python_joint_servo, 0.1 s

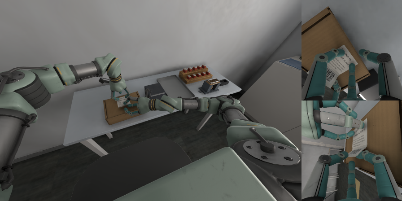R joints 49 48 -71 126 -162 35 38, 485 -28 96, 53 77 -35, -35 -17 -92, 22, tips 0 -19 147, 17 10 145, -16 9 147. L joints 95 7 -101 74 -119 92 41, 590 -9 88, 17 0 -98, 98 2 17, 42, tips 0 30 147, 24 -15 147, -26 -14 147. Torso joints 314. Base. Head -20 48. Camera 98 -28 547, 63 -23 -74, -35 -94 0
right.servo_j([0.855, 0.832, -1.244, 2.202, -2.829, 0.614, 0.668])
right.gripper.move(0.022)
right.move_thumb(0.000, -0.019, 0.147)
right.move_index(0.017, 0.010, 0.145)
right.move_middle(-0.016, 0.009, 0.147)
left.servo_j([1.652, 0.115, -1.767, 1.284, -2.085, 1.609, 0.723])
left.gripper.move(0.042)
left.move_thumb(0.000, 0.030, 0.147)
left.move_index(0.024, -0.015, 0.147)
left.move_middle(-0.026, -0.014, 0.147)
torso.move(0.314)
base.move(0.000, 0.000, 0.000)
head.move(-0.356, 0.837)

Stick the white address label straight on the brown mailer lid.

right.servo_j([0.854, 0.836, -1.244, 2.200, -2.827, 0.612, 0.668])
right.gripper.move(0.026)
right.move_index(0.022, 0.012, 0.146)
left.servo_j([1.646, 0.115, -1.770, 1.282, -2.089, 1.604, 0.725])
left.gripper.move(0.047)
left.move_index(0.027, -0.016, 0.148)
left.move_middle(-0.028, -0.016, 0.148)
